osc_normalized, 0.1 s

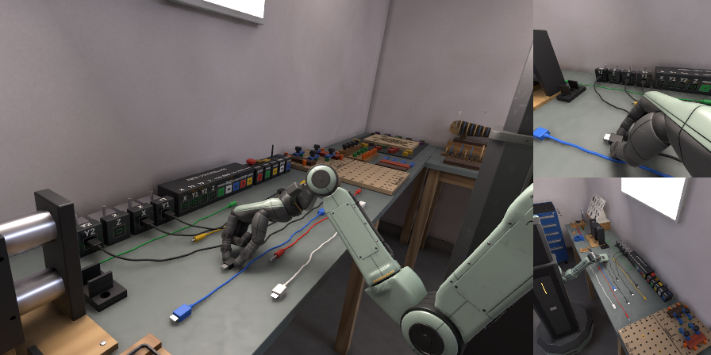R 153 -520 17, 57 2 -82, 2 -100 0, 4, tips 22 37 149, 22 70 150, 8 52 87, -14 49 77. Base. Camera 631 -128 425, -78 -53 -33, -58 81 9

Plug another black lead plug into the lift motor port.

[0.000, 0.000, 0.000, 0.000, 0.000, 0.000, 1.00, 0.000, 0.000, 0.000, 0.000, 0.000, 0.000, 0.000, 0.001, -0.010, 0.000, 0.000, -0.008, 0.000, 0.000, 0.000]
